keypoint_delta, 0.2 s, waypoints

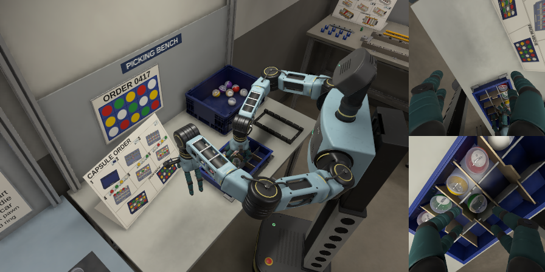R 153 1073 888, -1 100 0, 100 1 5, 54, tips 19 -35 131, 19 35 131, -19 34 131, -19 -34 131. L -57 911 661, 0 100 0, -40 0 92, 112, tips 18 66 131, 19 -66 131, -19 -66 131, -19 66 131. Base. Camera 1160, 0 72 69, 100 0 0

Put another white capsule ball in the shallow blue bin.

R500435594498502512506500487t500500500i500501500m500501501r500500500 L501500501501500500497499498t500500500i500500500m500500500r500500500 B500500501
